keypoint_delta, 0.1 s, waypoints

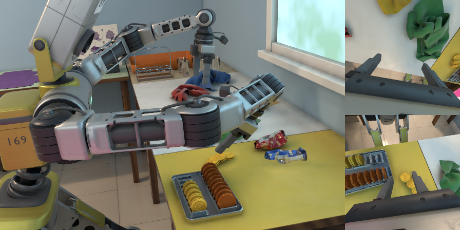R 98 431 917, -62 76 17, -7 -27 96, 49. L 80 333 1282, -14 99 -3, 21 0 -98, 110. Base. Camera 514, -3 35 94, 100 7 0

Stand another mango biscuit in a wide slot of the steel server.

R502518518504502492491498490 L498500500504500500504501500 B500500500
